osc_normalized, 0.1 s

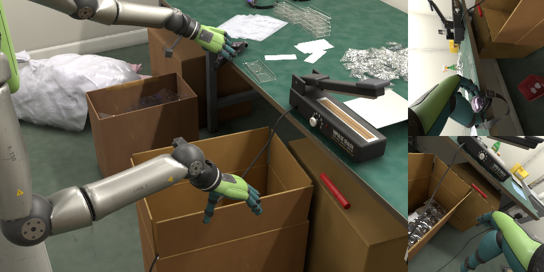R 498 -250 698, 0 0 -100, 100 0 0, 96, tips 15 -12 123, 21 106 124, 4 106 125, -13 107 122, -28 104 102. L 778 376 768, 65 31 -69, -45 89 -2, 40, tips 15 -16 125, 23 -70 125, 6 -72 126, -10 -40 66, -21 -39 60. Camera 105 -1073 1555, 31 76 -57, 92 -39 -2

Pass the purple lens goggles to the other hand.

[0.000, 0.000, 0.000, 0.000, 0.000, 0.000, -1.00, 0.000, 0.000, 0.000, 0.000, 0.000, 0.000, 0.000, 0.000, 0.000, 0.000, 0.000, 0.000, 0.000, 0.000, 0.000, 0.000, 0.000, 0.000, 0.000, 0.000, 0.000, 0.20, 0.000, 0.000, 0.000, 0.000, 0.009, 0.000, 0.000, 0.000, 0.000, 0.000, 0.000, 0.000, 0.000, 0.000, 0.000]
